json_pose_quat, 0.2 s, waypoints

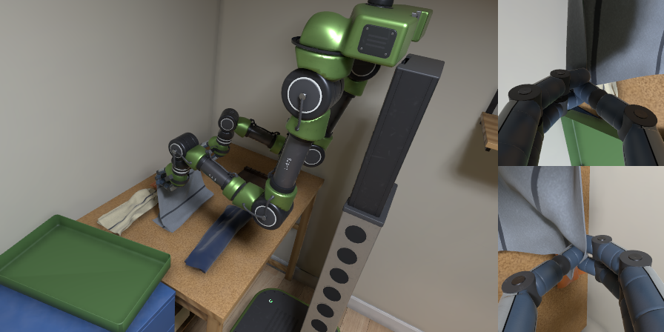R 579 -30 205, 73 11 -67, 67 10 74, 0, tips 0 -5 145, 12 2 147, -12 2 146. L 571 206 204, 73 -13 -67, -66 12 -74, 0, tips 0 2 144, 12 0 145, -12 -2 146. Base. Camera -141 962 939, 37 -77 -52, -86 -50 13
{"right": {"position": [0.579, -0.030, 0.205], "rotation": [0.264, 0.599, 0.692, 0.306], "gripper": 0.000, "thumb": [0.000, -0.005, 0.145], "index": [0.012, 0.002, 0.147], "middle": [-0.012, 0.002, 0.146]}, "left": {"position": [0.571, 0.206, 0.204], "rotation": [0.260, -0.588, 0.701, -0.309], "gripper": 0.000, "thumb": [0.000, 0.002, 0.144], "index": [0.012, 0.000, 0.145], "middle": [-0.012, -0.002, 0.146]}, "base": [0.000, 0.000, 0.000]}

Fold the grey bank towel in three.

{"right": {"position": [0.597, -0.031, 0.186], "rotation": [0.259, 0.601, 0.695, 0.298], "thumb": [0.000, 0.017, 0.132], "index": [0.012, -0.018, 0.136], "middle": [-0.012, -0.015, 0.137]}, "left": {"position": [0.589, 0.206, 0.187], "rotation": [0.256, -0.590, 0.703, -0.303], "thumb": [0.000, -0.018, 0.132], "index": [0.012, 0.016, 0.136], "middle": [-0.012, 0.016, 0.136]}}
